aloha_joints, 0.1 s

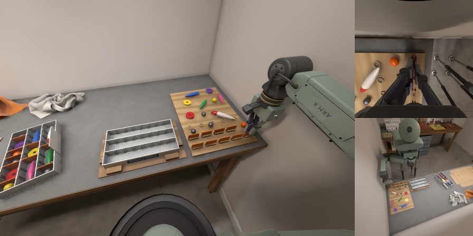R joints 111 103 -78 107 -74 97 -92, 485 -383 851, 0 0 -100, -100 -1 0, 2. Torso joints 532. Base. Head -14 46. Camera 234 -20 1262, 67 -17 -72, -24 -97 0
[1.945, 1.804, -1.358, 1.870, -1.285, 1.699, -1.608, 0.01, 0.532, 0.000, 0.000, 0.000, -0.245, 0.803]

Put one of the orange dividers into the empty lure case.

[1.943, 1.817, -1.341, 1.858, -1.269, 1.713, -1.611, 0.00, 0.532, 0.000, 0.000, 0.000, -0.244, 0.803]
